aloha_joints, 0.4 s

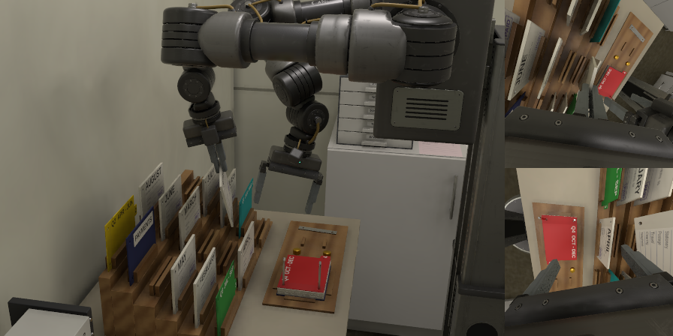R joints 85 -7 -120 125 -69 -36 -68, 326 -8 202, 21 15 -97, 93 28 25, 110. L joints 91 0 -106 83 -68 15 99, 474 -20 273, -20 -14 -97, -94 -25 23, 4. Torso joints 933. Base. Camera 101 1290 830, 21 -90 -38, -98 -22 0
[1.581, 0.008, -1.851, 1.450, -1.181, 0.258, 1.735, 0.04, 1.477, -0.121, -2.098, 2.179, -1.203, -0.627, -1.186, 1.00, 0.933, 0.000, 0.000, 0.000]

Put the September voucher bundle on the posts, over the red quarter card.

[1.529, 0.093, -1.783, 1.332, -1.175, 0.423, 1.769, 0.00, 1.552, 0.033, -2.059, 2.304, -1.155, -0.792, -1.481, 1.00, 0.933, 0.000, 0.000, 0.000]
